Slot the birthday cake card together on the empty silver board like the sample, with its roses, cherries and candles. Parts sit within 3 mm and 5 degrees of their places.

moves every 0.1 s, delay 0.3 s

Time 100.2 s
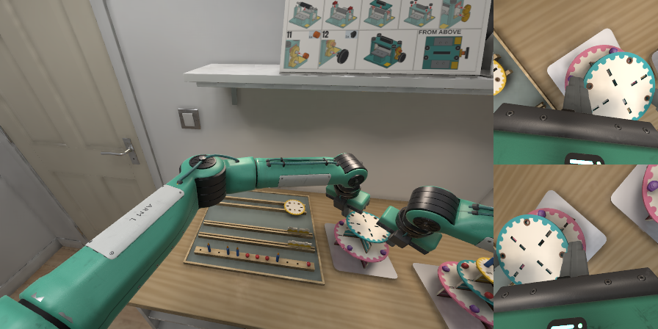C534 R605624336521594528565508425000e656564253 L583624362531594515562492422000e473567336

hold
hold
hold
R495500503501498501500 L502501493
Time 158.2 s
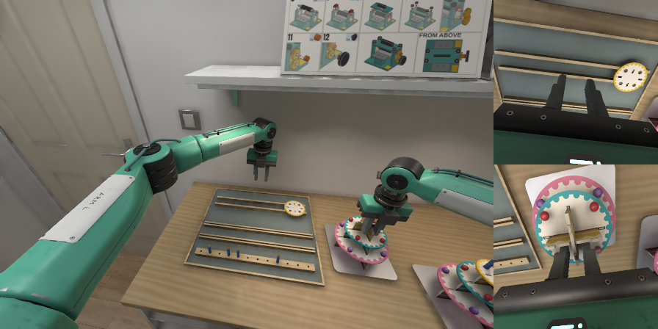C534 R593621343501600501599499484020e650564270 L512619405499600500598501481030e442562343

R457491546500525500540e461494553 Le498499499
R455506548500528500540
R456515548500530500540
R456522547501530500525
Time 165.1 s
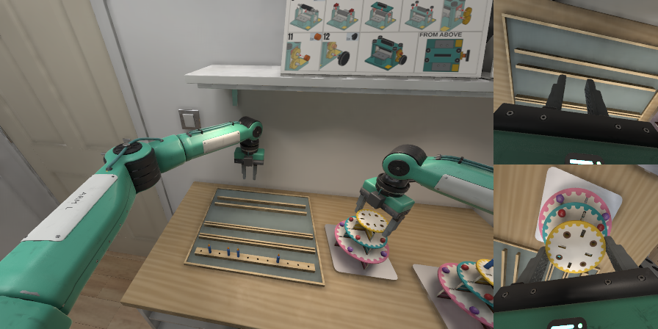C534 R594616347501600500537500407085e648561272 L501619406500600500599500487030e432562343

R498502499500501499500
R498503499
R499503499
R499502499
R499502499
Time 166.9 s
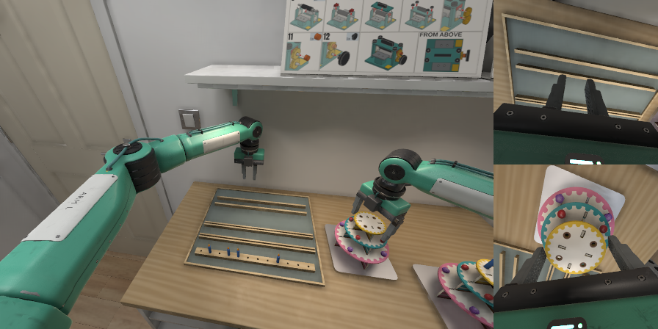C534 R593619348501600500536499407097e648562273 L501619406500600500599500487030e432562343

R455479491500502500500e487490521
R440489488500503500460e480491530
R434498487500503500460
R433507487500503500460
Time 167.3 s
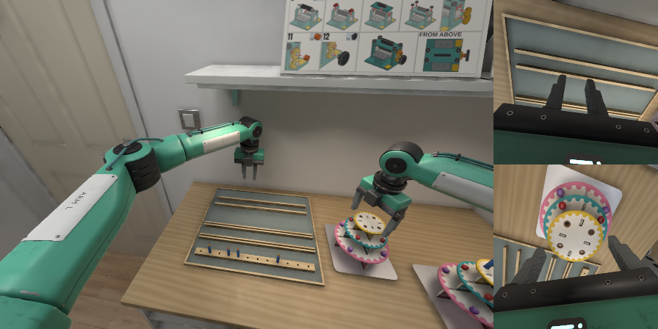C534 R589613347501600500535500406097e647560274 L501619406500600500599500487030e432562343

R434513486500504501467
R437517486500504501500e466507536
R438521487500503501500e462509536
R441528488500503500500e460513535
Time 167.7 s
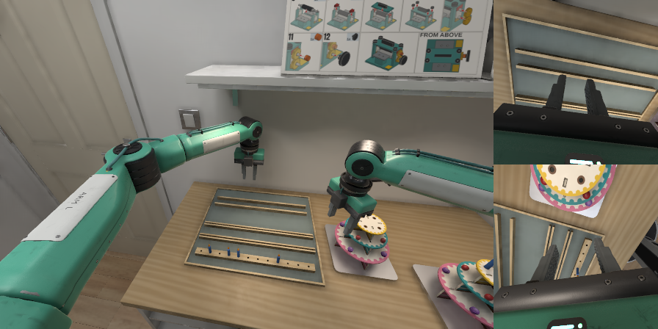C534 R563612342501600500531500405045e638558288 L502619406500600500599500487030e432562343

R446534489500503500500
R459536491500503501500
R477532494
R491524496
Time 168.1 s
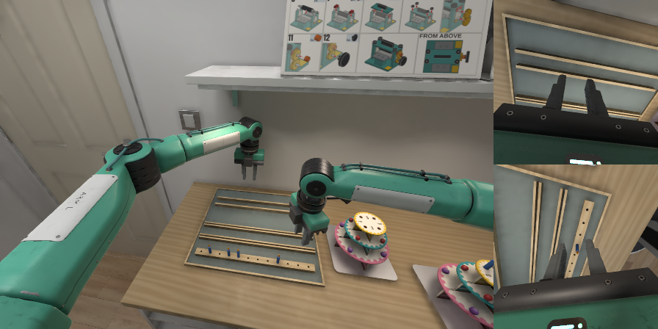C534 R536621337501600500526500403030e622562303 L502619406500600500599500487030e432562343

R497510498
R500501499500500500500
hold
hold
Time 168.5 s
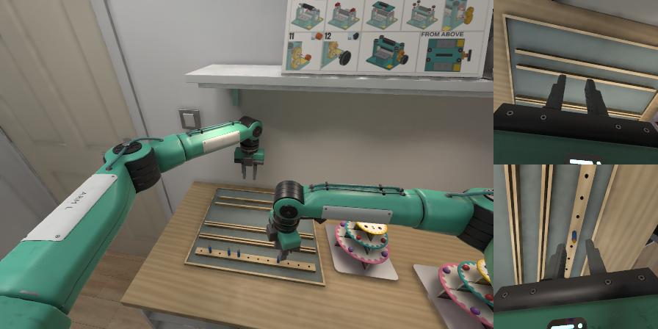C534 R524635334500600500523500403030e613570309 L502619406500600500599500487030e432562342

hold
hold
R501500499
hold
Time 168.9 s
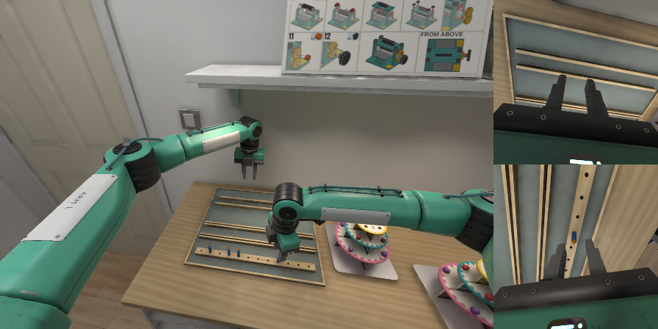C534 R524635334500600500523500403030e613570309 L502619406500600500599500487030e432562342

hold
R500499499
hold
R500500499
R500507500
R499515502
R499516501
R499513500
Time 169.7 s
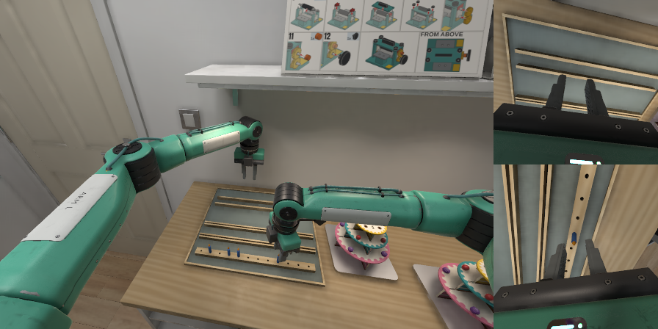C534 R524636334500600500523500403030e613571309 L502619406500600500599500487030e432562342

R500507499
R500503498
hold
hold
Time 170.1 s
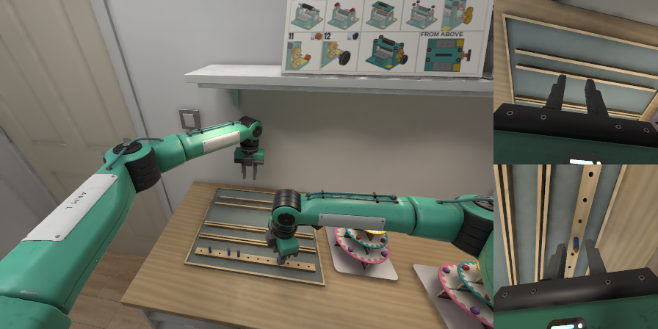C534 R524642335500600500523500403030e612574309 L502619406500600500599500487030e432562342

R500499499500500500477
hold
hold
hold
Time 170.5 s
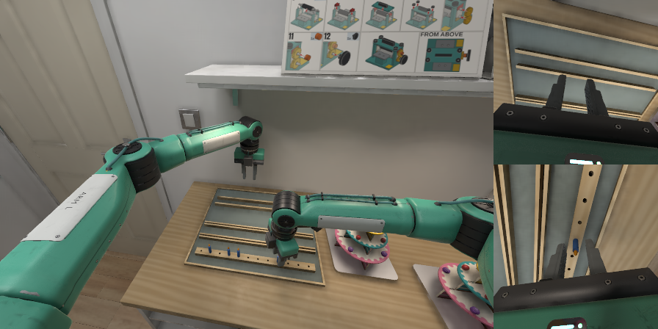C534 R524643335500600500523500403030e612575309 L502619406500600500599500487030e432562342

hold
R500499499501500499497
hold
R499499499500500500500
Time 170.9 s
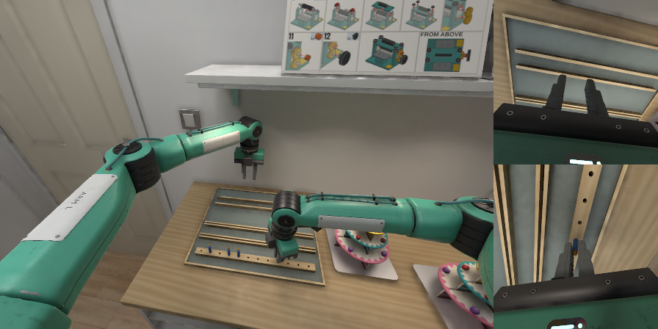C534 R524643335500600500523500403008e612575309 L502619406500600500599500487030e432562342

hold
R500498499
R501488499
R503475500e503484500
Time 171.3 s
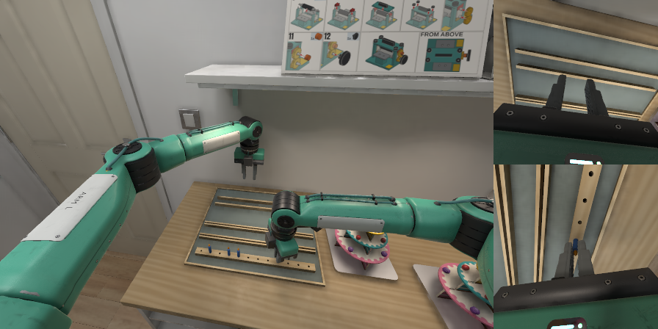C534 R524643335501600500523500403008e612574309 L502619406500600500599500487030e432562342

R512462502
R523454505
R536454507
R545459509
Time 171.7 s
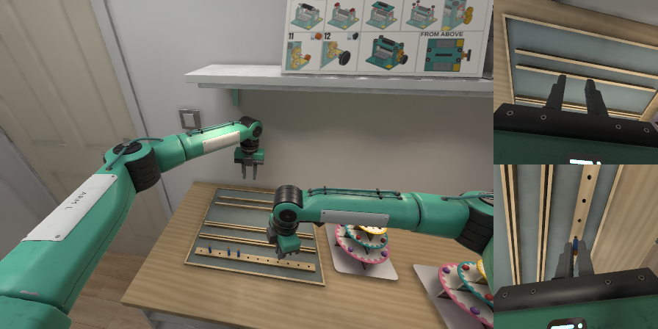C534 R525636335501600500523500403008e613571309 L502619406500600500599500487030e432562342

R552465511
R555470512500500499500e532486471
R557474512e531487469
R558478512e527492470
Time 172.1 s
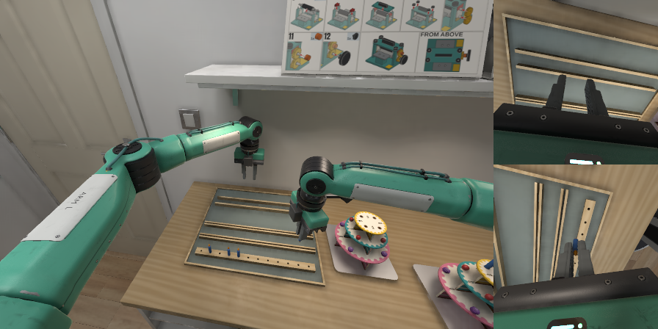C534 R542617339500600500523500403008e624561301 L502619406500600500599500487030e432562343

R559482512e524496471
R560484513e521495472 L499499499
R560487513
R558491512
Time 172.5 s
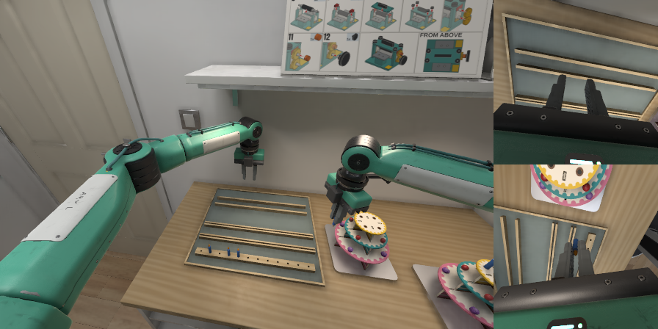C534 R567607344501600500523500403008e638557288 L502619406500600500599500487030e432562343

R547498510501500499500
R534504507
R517507503
R504507501
